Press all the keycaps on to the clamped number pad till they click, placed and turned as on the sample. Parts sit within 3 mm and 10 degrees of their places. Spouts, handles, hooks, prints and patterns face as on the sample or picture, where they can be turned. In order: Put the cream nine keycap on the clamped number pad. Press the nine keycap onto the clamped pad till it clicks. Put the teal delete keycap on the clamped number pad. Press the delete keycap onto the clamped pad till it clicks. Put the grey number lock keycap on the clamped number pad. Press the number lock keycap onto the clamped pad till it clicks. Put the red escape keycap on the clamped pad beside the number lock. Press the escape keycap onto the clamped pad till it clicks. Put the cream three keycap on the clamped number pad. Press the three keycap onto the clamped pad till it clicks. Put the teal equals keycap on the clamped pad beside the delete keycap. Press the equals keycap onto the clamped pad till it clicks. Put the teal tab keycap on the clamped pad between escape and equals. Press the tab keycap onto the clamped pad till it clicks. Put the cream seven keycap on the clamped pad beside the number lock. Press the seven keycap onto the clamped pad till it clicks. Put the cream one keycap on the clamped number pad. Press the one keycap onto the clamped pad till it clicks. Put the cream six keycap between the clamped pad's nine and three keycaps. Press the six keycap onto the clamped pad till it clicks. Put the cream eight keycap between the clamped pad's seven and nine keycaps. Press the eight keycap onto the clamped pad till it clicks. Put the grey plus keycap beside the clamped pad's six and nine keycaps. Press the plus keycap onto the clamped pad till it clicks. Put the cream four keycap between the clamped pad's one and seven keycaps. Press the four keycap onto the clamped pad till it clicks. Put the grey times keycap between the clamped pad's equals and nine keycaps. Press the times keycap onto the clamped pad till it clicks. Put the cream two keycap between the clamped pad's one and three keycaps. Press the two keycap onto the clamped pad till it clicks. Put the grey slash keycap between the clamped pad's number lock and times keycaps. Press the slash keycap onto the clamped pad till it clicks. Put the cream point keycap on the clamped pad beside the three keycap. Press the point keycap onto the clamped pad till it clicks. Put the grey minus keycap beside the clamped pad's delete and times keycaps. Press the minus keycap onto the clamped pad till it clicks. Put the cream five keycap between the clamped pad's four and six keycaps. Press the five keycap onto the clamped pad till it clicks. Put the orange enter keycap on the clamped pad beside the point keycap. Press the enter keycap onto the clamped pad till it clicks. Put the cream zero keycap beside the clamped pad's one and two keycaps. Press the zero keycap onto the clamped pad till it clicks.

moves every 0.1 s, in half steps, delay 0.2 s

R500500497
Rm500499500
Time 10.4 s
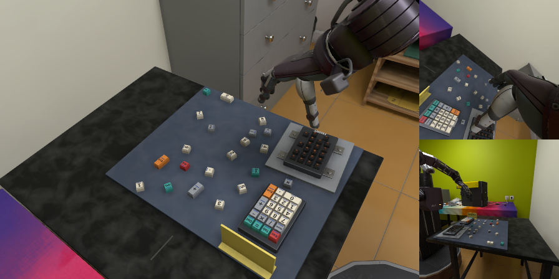C547 R525589350500600501429500570081t513490603i518589604m503590605r489590602l476588586e597527370

Ri498500500m500484499r500491501l500498501
R500500500i496500500m500463488r500464495l502480506
Ri496500500m501453468r502446473l505455497
Ri497500500m502464463r502456456l506448473
Rm501484473l503468461
Rm501496488l502489470
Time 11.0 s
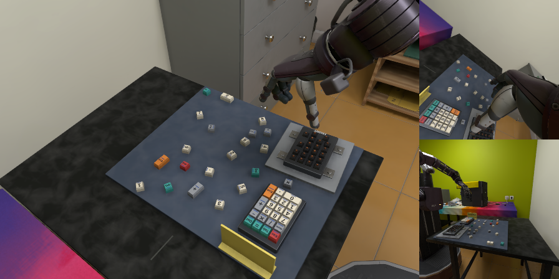C547 R525589350500600500429500570065t513490603i514589604m504545584r490543588l479554589e597527370

Rm500499494l500500486
Rm500500496r500501496l501500495
R500494497
R500484497r500501497e500484500
R499468499e499466499
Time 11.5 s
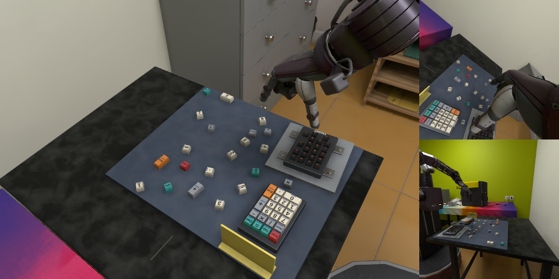C547 R525589350500600500429500570061t513489603i513589604m505537563r491533558l482532551e597527370

R499456499e500456500
R500446497e503454500
R501448499e503456500
R500454500e501458501
R500458500e500458500
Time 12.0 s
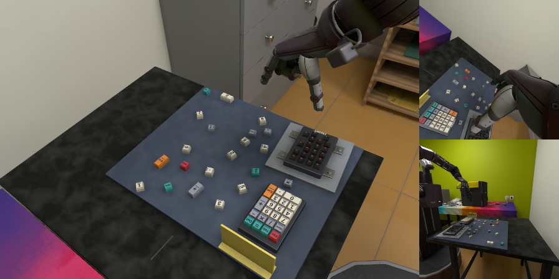C547 R525578350500600500429500570061t513489603i513589604m505537563r491534556l482533550e598519370

R500458497e500458500
R500460497e500458500
R499462499e500460500
R500464500e499460501
R501474499e496462502
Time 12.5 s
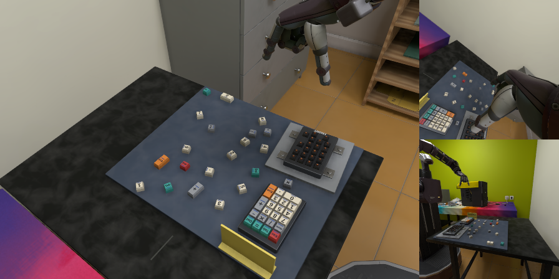C547 R525567350500600500429500570061t513489603i513589604m505537563r491534556l482533550e598508370

hold
hold
R499500499
hold
hold
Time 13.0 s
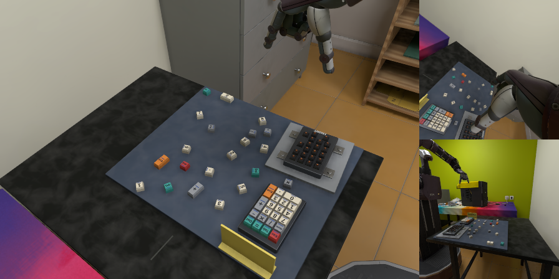C547 R525563350500600500429500570061t513489603i513589604m505537563r491534556l482533550e597501370

B501501501
B508505507
B521513518
B534522529
B542529537
B546531540
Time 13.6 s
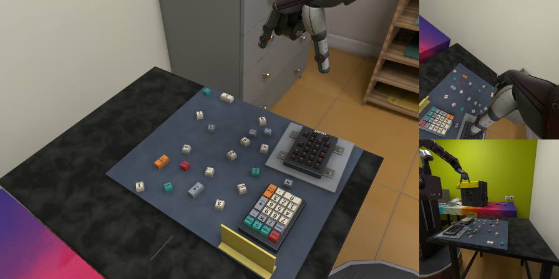C547 R521562348499600501427499568061t513489603i513589604m505537563r491534556l482533550e591501370

B543529538
B536524531
B525517522
B511507510
hold
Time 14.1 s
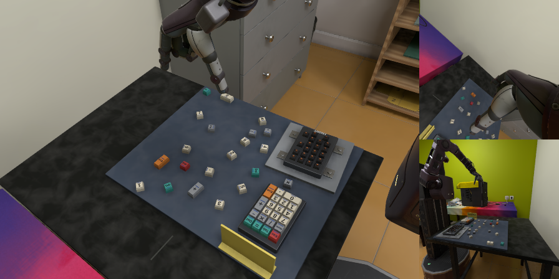C547 R486563340500600500419500558061t513489603i513589604m505537563r491534556l482533550e555501371

hold
hold
hold
hold
hold
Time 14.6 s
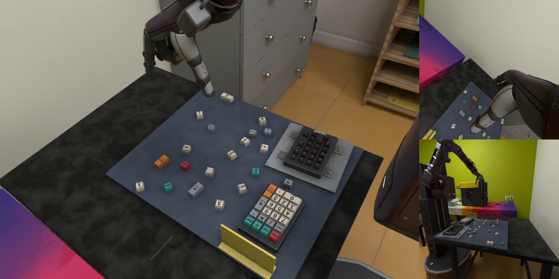C547 R484562338500600500418499557061t513489603i513589604m505537563r491534556l482533550e551501370

hold
R504508502500504500500t500504501i500496501
R505522506500508500500t500509499i499490498
R508540514500514500500t500511496i500486493
R511554520500522500500t500513490i500486487
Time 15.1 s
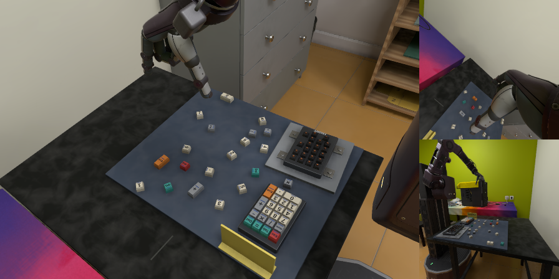C547 R483563338500600500418500558059t513490603i513588604m505537563r491534556l482533550e551501370

R515574529500530500500t500512488i501489489
R520590535500538500500t501512491i501490494e470514488
R523604538500542500500t500505499i500499500e459522484
R524610543502544499500t500512497i501489496m500500498r500500498l500500498e451536490
R524610543502544499500t500504498i500498499m501500500r500500499l500500499e441560516
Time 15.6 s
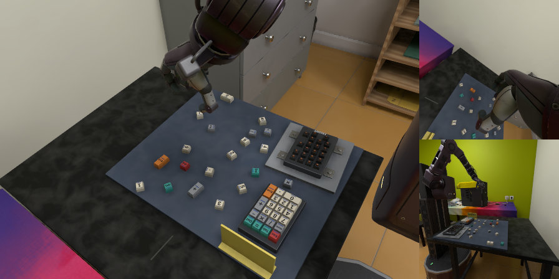C547 R487580345500600500433500574029t513510593i513566592m505537563r491534556l482533550e546504369

R523600538500542500500t500508496i501492497m500500499e444572532
R519586533500536500500t500498499i499503501m500500501r500500501l500500501e451570531
R517576528500530500500t500503499i501495499m500500499r500500499l500501500e461566528
R513560520500524500500t500497501i499504502m500500501r500500501l500500501e472552520
R511546517500520500500e480538511
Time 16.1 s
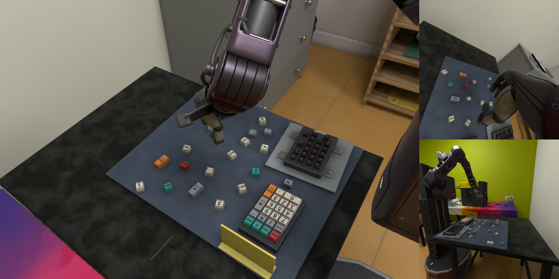C547 R492607356500600500465500594016t513519590i514559590m505537562r491534555l482533549e532519373

R507532512500514500500i499504501r500500501e487528510
R505520506500508500500e492524512
R504510502e496514508
Re498506504
hold
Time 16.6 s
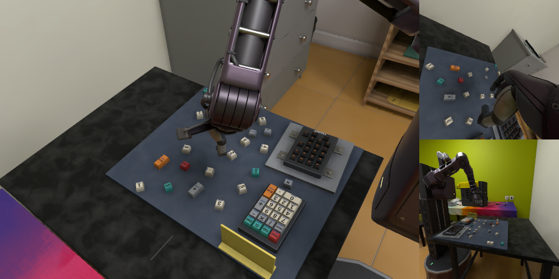C547 R495618360500600500480500598021t513516591i514562592m505537563r492533556l482533550e527529377

R499498498
R498498501502502499500
R495498507502504499500
R491500515500506500500e502494496
R484512525500512500500
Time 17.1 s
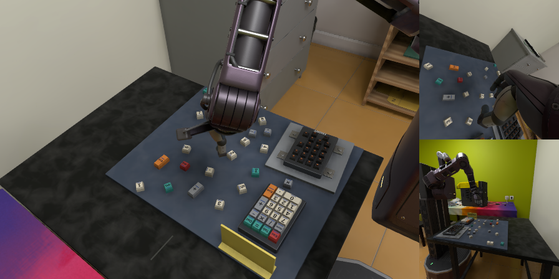C547 R495619361501600500481500598021t513516591i514563592m505537563r492533556l482533550e527529378

R477528536501516502500
R469548548501520502500
R463562560500524500500
R460572565500526500500
R456580570501530502500
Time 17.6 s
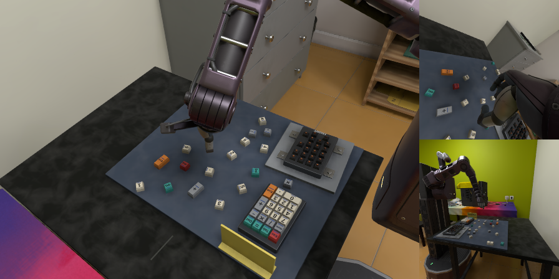C547 R489626370500600500495500600021t513516591i514563592m505537563r492533556l482533550e526534379

R460578568501528502500e481584505
R465572561501524502500e487580503
R469564551501522502500e491582502
R472556542501518502500
R479546532501514502500e500572500
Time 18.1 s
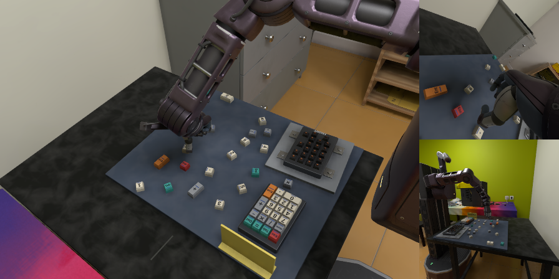C547 R478646388501600500519500598021t513516591i514563592m505537563r492533556l482533550e521555382

R485538522501510502500
R490526516501506502500
R492518509501504502500
R497508502
hold
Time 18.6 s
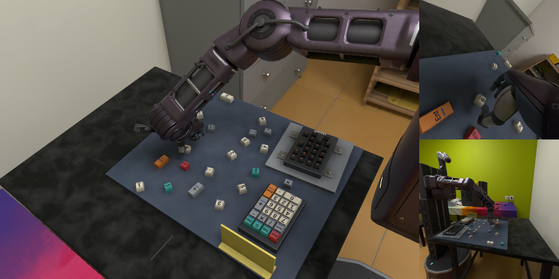C547 R474656395500600500530500596021t513516591i514563592m505537563r492533556l482533550e521572382

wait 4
R500498497
hold
hold
R500500497e504510505
R500502497500502500500e507512505
R502506496e505516503
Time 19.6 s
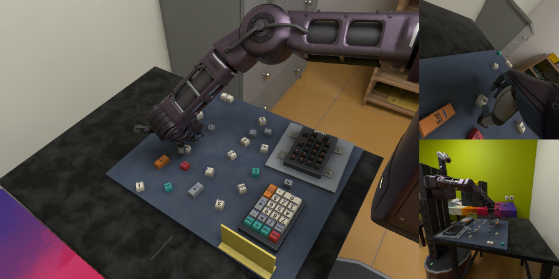C547 R474657395500600501530499595021t513516591i514563592m505537563r492533556l482533550e520573381

R500508497e504516502
R500510497
R502512499
R500510497
R500510497
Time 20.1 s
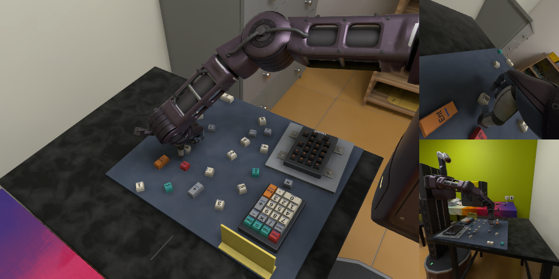C547 R473659395500600500531500595021t513516591i514563592m505537563r492533556l482533550e521577382

R500510497
R502510499
R502510499
R502510499
R500510497
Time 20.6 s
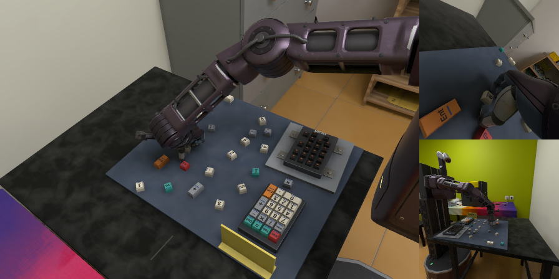C547 R474662395500600500531500595021t513516591i514563592m505537563r492533556l482533550e521580381

R500498497
Ri500501501
hold
hold
hold
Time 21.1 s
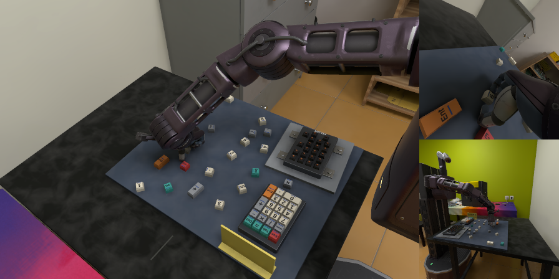C547 R474663395500600501531499595021t513516591i514563592m505537563r492533556l482533550e521581380

hold
R500492500498498501500t500503500i500496500
R500484500t501512500i501488500
Ri501488500
Ri501494500
R500498497t501505500i501495500
Rt500494499i501497498m500500499r500500499l500500499
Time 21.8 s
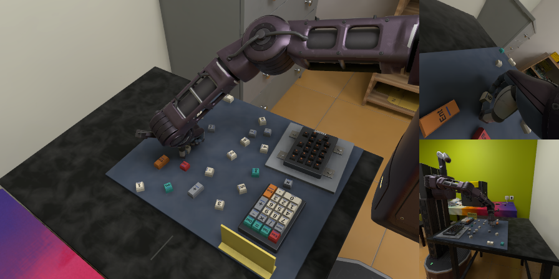C547 R473661395500600500530500595008t514525591i515554592m505537563r492533556l482533550e522579382

Ri501496498m500500497r500500498l501500498
Rt500498498i501494498r500500497
Rm500500497l501500498
Rm500500498r500500498
Rm500500498r500501498l500501498
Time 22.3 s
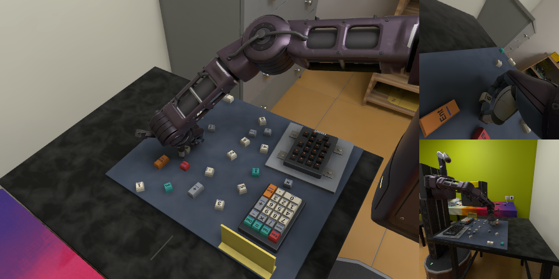C547 R473661395500600500530500595009t514521590i516550591m505537560r492533554l482533549e522579382

hold
R502500499
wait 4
R502502499
hold
hold
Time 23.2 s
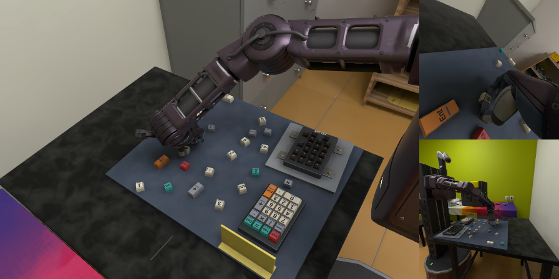C547 R473661395500600500530500595008t514522591i516549591m505537558r492534551l482534546e522579382

R506492498499492498500
R513482497499480498500
R520478497500466500500
R530480496498452501500
R542484495494434499500e548464569
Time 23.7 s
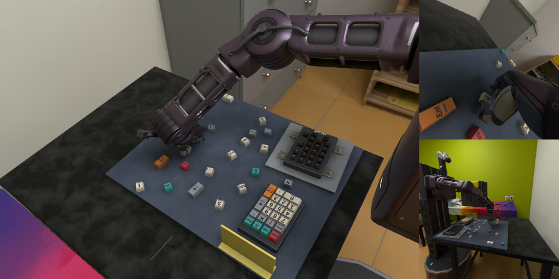C547 R475660395500600499524501597008t514522590i516549592m505537558r492534551l482534546e523576384

R548486493494420499500e572476584
R554486490492410499500e587488587
R557488488489406496500e599502582
R557488488491404495500e612516577
R555486489492404493500e612512564
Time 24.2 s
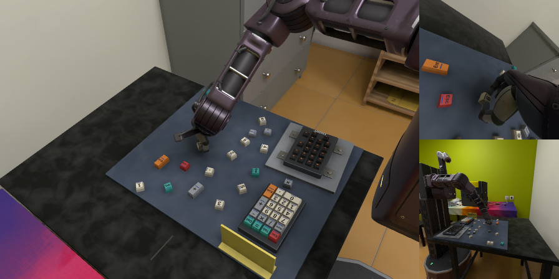C547 R485655394502600496463505593008t514522590i516549592m505537558r492534551l482534546e537568403

R554486490494406492500e597504545
R553488489494406492500e586492534
R554488490497406492500e573490524
R554488490498406494500e562490517
R555490489499408496500e557490514
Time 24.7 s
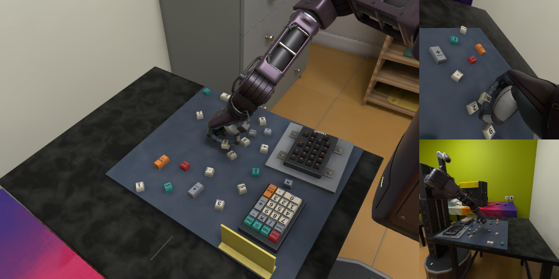C547 R500652391513599496406514531008t514522590i516549592m505537558r492534551l482534546e564569418

R553490489500410497500e543486509
R551490487500412500500e525476506
R550492489500412500500e527488504
R554492490498410501500e541522503
R558492490496406501500e544528504
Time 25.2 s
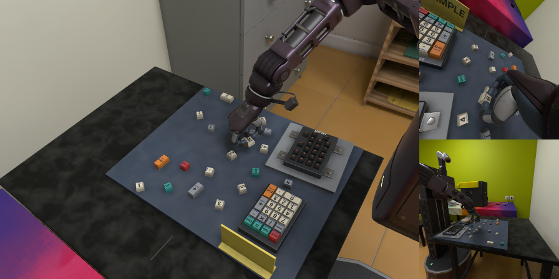C547 R515649389515599509414517451008t514522590i516549592m505537558r492534551l482534546e577565421

R561492490493404501500
R558492490491402502500
R557494491490402500500
R557496491490406497500e489506499
R557496491489406496500e482500499
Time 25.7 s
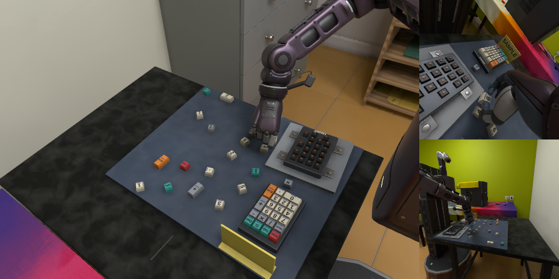C547 R529647387502599513479513403008t514522590i516549592m505537558r492534551l482534546e585569422

R555496492491408495500e470494498
R548498493492418493500e468494498
R541502493495428494500e470494498
R535504495498440494500e472498497
R529506495499452496500e472490497
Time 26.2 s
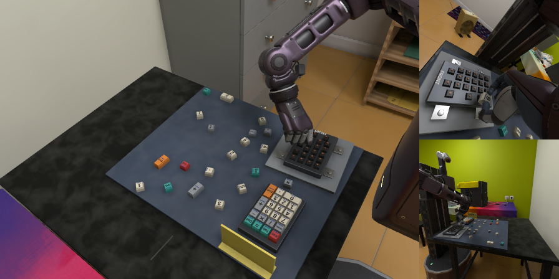C547 R543646385497600502557504418008t514522590i516549592m505537558r492534551l482534546e581569421

R520506497500466497500e475486497
R513504497499476498500
R508502497500486500500
R503502498
hold
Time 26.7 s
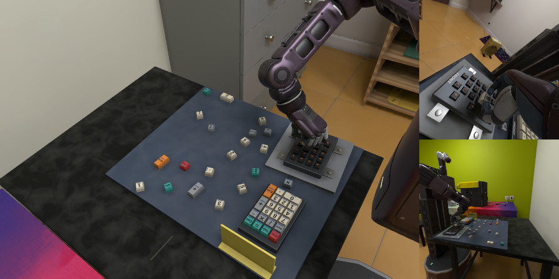C547 R550648384499600500584500446008t514522590i516549592m505537558r492534551l482534546e575567421

hold
hold
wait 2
R502510496500504500500
R502518496500508500500t499500500
R500520497
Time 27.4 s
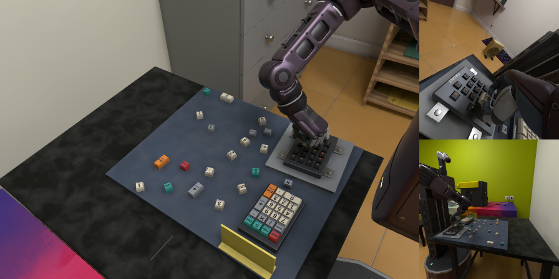C547 R550648384499600500585501448008t514522590i516549592m505537558r492534551l482534546e575567421

R499514498
Rm500500501
Rl500500501
R502500499t501502499r500500501
hold
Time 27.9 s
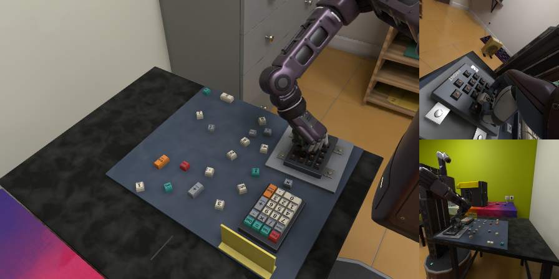C547 R550652384499600500584500445008t514522591i516548591m505537558r492534551l482534546e575569421

hold
R499500498t499500500i500499500r500500499
R499502498t499498500i500501500r500500499
Rt499496500i500503500
Rt499493501i499505500
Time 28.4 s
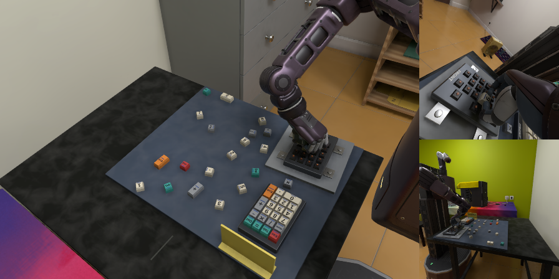C547 R550652384499600500584501445008t514523590i516549592m505537558r492534552l482534547e575569421

R500492497t500496500i499510500m500500502r500500502l500500501
R499484498t501501500i499508500m500500503
R497480500504502505500i499505500m500500503l500499502
R491482502509502511500r500500502
R479488509512500516500m500500501
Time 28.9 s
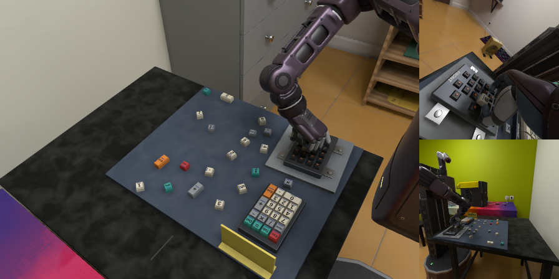C547 R550650384499600500584501445017t513518591i515558592m505537561r492534553l482534548e575569421

R471494515511500517500l501500501
R479498512506500511500r500500501
hold
R499500498501500502500
hold
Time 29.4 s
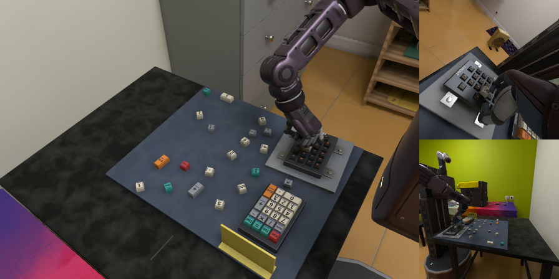C547 R545648387488599508582514445015t514520591i514559592m505537562r492534555l482533550e577566421

hold
R499504498
R497510500e492498499
R497516500
R497520500
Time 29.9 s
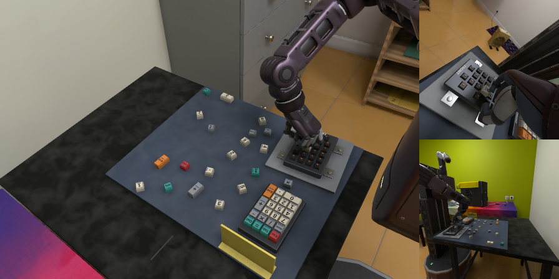C547 R545649387487599508582515445015t514520591i514559592m505537562r492534555l482533550e577567421

R502524499
R500528500i499502502
R497526502i499504504
R497522505i498506506
Ri498507508
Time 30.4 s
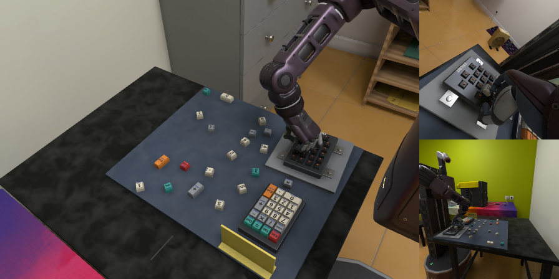C547 R545652386488599508582514445013t514520591i515555586m505537562r492534555l482533550e575568421

Ri498508509
R495516507i497510510
R495498507i497511511
R495482504501500502500i497511510
R490478497496496495500i498510507
R483480491492492486500i499508503
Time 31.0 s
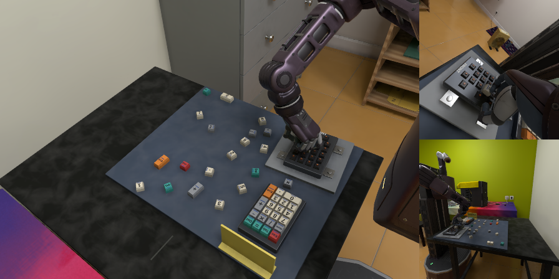C547 R545651387488599508582514445015t514520591i514557590m505537562r492534555l482533550e575567421

R464490480490486485500i501498498e431496484
R446500471492478486500i501494495e404494472
R433508464497470492500i501494495e388490459
R425516457500466497500i501496497e386498447
R430528461500468500500e408514448
